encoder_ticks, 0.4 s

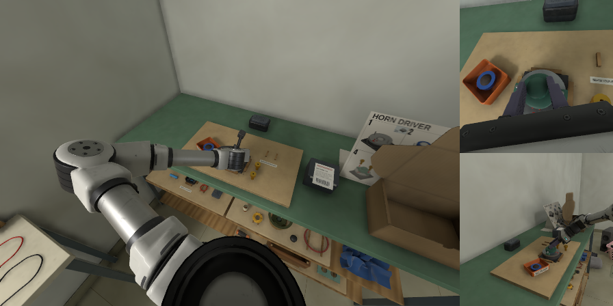R joints -61 99 113 129 154 57 -93, 766 2 873, 76 -2 -65, -4 -100 -1, 37. Torso joints 644. Base. Camera 249 4 1434, 67 3 -74, 5 -100 0
1351,3173,3335,3519,3795,2699,989,37,644,0,0,2048

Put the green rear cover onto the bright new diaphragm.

1352,3176,3334,3518,3786,2696,992,56,643,0,0,2048
